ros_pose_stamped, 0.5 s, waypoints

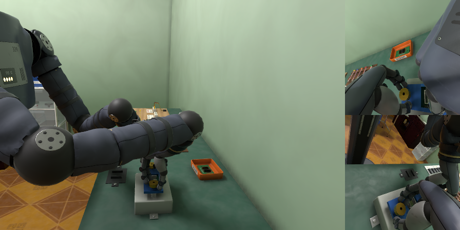R 511 -48 90, 0 0 -100, -68 73 0, 32, tips 15 23 124, 24 71 125, 6 70 125, -10 40 66, -21 40 59. L 499 72 91, 0 0 -100, -82 -57 0, 31, tips 15 -24 124, 24 -70 125, 7 -70 125, -10 -41 66, -21 -39 60. Base. Camera 519 -660 446, 6 97 -24, 100 -5 4
right_pose: {position: {x: 0.5109, y: -0.0478, z: 0.0903}, orientation: {x: -0.365, y: 0.931, z: 0.002, w: 0.000}}
right_gripper: {position: 0.0322}
right_thumb: {thumb_x: 0.0148, thumb_y: 0.0229, thumb_z: 0.1240}
right_index: {index_x: 0.0238, index_y: 0.0707, index_z: 0.1251}
right_middle: {middle_x: 0.0062, middle_y: 0.0697, middle_z: 0.1251}
right_ring: {ring_x: -0.0098, ring_y: 0.0405, ring_z: 0.0660}
right_little: {little_x: -0.0215, little_y: 0.0395, little_z: 0.0593}
left_pose: {position: {x: 0.4994, y: 0.0717, z: 0.0905}, orientation: {x: 0.886, y: -0.463, z: 0.001, w: 0.001}}
left_gripper: {position: 0.0315}
left_thumb: {thumb_x: 0.0148, thumb_y: -0.0236, thumb_z: 0.1243}
left_index: {index_x: 0.0238, index_y: -0.0700, index_z: 0.1253}
left_middle: {middle_x: 0.0067, middle_y: -0.0702, middle_z: 0.1254}
left_ring: {ring_x: -0.0096, ring_y: -0.0405, ring_z: 0.0661}
left_little: {little_x: -0.0209, little_y: -0.0387, little_z: 0.0596}
base: {forward: 0.0000, left: 0.0000, turn_left: 0.000}

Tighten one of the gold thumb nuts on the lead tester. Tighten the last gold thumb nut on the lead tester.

right_pose: {position: {x: 0.5106, y: -0.0479, z: 0.0908}, orientation: {x: -0.206, y: 0.978, z: -0.002, w: 0.000}}
right_gripper: {position: 0.0049}
right_thumb: {thumb_x: 0.0167, thumb_y: 0.0419, thumb_z: 0.1197}
right_index: {index_x: 0.0228, index_y: 0.0602, index_z: 0.1232}
right_middle: {middle_x: 0.0062, middle_y: 0.0593, middle_z: 0.1221}
right_ring: {ring_x: -0.0098, ring_y: 0.0405, ring_z: 0.0635}
right_little: {little_x: -0.0205, little_y: 0.0395, little_z: 0.0563}
left_pose: {position: {x: 0.4995, y: 0.0715, z: 0.0906}, orientation: {x: 0.797, y: -0.604, z: 0.001, w: 0.001}}
left_gripper: {position: 0.0046}
left_thumb: {thumb_x: 0.0162, thumb_y: -0.0430, thumb_z: 0.1195}
left_index: {index_x: 0.0229, index_y: -0.0586, index_z: 0.1232}
left_middle: {middle_x: 0.0057, middle_y: -0.0592, middle_z: 0.1224}
left_ring: {ring_x: -0.0097, ring_y: -0.0405, ring_z: 0.0631}
left_little: {little_x: -0.0205, little_y: -0.0388, little_z: 0.0561}
